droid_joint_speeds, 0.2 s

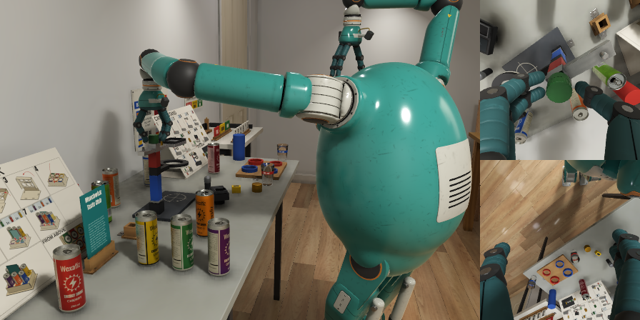R joints 6 146 43 115 -26 88 141, 243 -183 461, 0 0 -100, 0 100 0, 126, tips 0 -75 146, 12 74 147, -12 74 147. L joints 90 68 -69 66 -86 97 107, 549 400 266, -1 3 -100, 1 100 3, 38, tips 0 28 145, 12 -27 146, -12 -27 147. Torso joints 484. Base. Camera -602 1010 523, 74 -62 -25, -64 -77 0

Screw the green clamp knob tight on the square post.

[0.00, 0.00, 0.00, 0.00, 0.00, 0.00, 0.00, 0.00, 0.000, 0.000, 0.000, 0.000, 0.000, 0.000, 0.000, 0.000, 0.000, 0.00, 0.00, -0.01, -0.02, 0.04, 0.00, 2.21, 0.73, 0.000, -0.015, 0.000, 0.000, 0.021, 0.000, 0.000, 0.021, 0.000, 0.000, 0.000, 0.000, 0.00]
